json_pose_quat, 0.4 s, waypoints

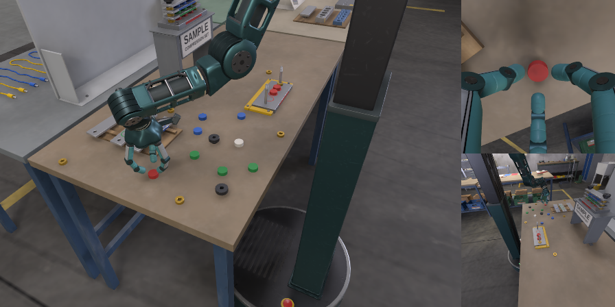R 345 275 842, 0 0 -100, -47 88 0, 37, tips 0 -27 153, 23 13 153, -23 13 153. Base. Camera -155 763 1442, 35 -68 -65, -89 -45 -2
{"arm": {"position": [0.345, 0.275, 0.842], "rotation": [0.002, 0.242, -0.970, 0.001], "gripper": 0.037, "thumb": [0.000, -0.027, 0.153], "index": [0.023, 0.013, 0.153], "middle": [-0.023, 0.013, 0.153]}, "base": [0.000, 0.000, 0.000]}

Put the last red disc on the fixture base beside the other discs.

{"arm": {"position": [0.346, 0.275, 0.816], "rotation": [0.001, 0.242, -0.970, 0.000], "gripper": 0.011, "thumb": [0.000, -0.018, 0.153], "index": [0.015, 0.009, 0.153], "middle": [-0.015, 0.009, 0.153]}}
